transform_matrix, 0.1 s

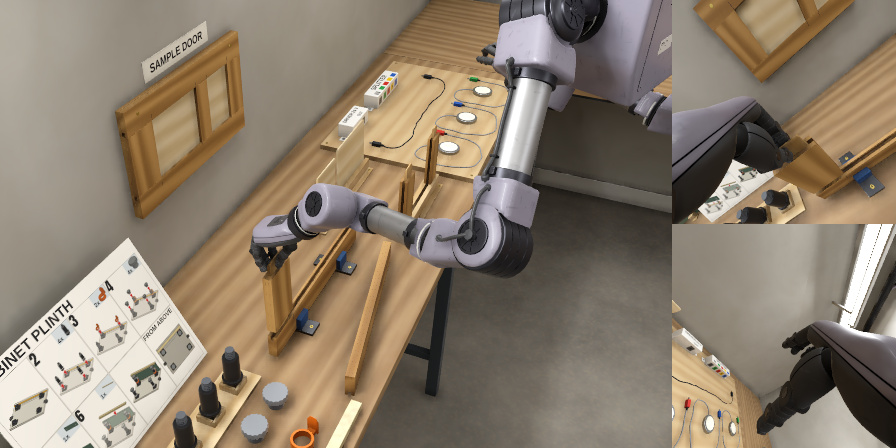R 392 -294 1223, 58 -59 -57, 76 12 64, 96, tips 15 -12 123, 26 105 124, 5 106 125, -16 106 122, -40 102 103. L 379 476 1096, 11 3 -99, -96 -25 -11, 0, tips 14 -41 124, 21 -55 127, 5 -55 125, -11 -54 121, -28 -49 109. Base. Camera -459 1209 2010, 55 -59 -60, -73 -68 1
right matrix: 0.310 0.757 0.575 0.392 0.801 0.118 -0.587 -0.294 -0.512 0.643 -0.570 1.223; gripper: 0.096; thumb: 0.015 -0.012 0.123; index: 0.026 0.105 0.124; middle: 0.005 0.106 0.125; ring: -0.016 0.106 0.122; little: -0.040 0.102 0.103
left matrix: 0.254 -0.961 0.109 0.379 -0.967 -0.253 0.027 0.476 0.002 -0.112 -0.994 1.096; gripper: 0.000; thumb: 0.014 -0.041 0.124; index: 0.021 -0.055 0.127; middle: 0.005 -0.055 0.125; ring: -0.011 -0.054 0.121; little: -0.028 -0.049 0.109
base: 0.000 0.000 0.000

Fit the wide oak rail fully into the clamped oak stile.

right matrix: 0.310 0.757 0.575 0.391 0.801 0.118 -0.587 -0.295 -0.513 0.642 -0.570 1.224
left matrix: 0.254 -0.961 0.109 0.377 -0.967 -0.253 0.027 0.476 0.002 -0.112 -0.994 1.094; thumb: 0.014 -0.040 0.124; index: 0.021 -0.054 0.127; middle: 0.005 -0.054 0.125; ring: -0.011 -0.054 0.120; little: -0.029 -0.049 0.109
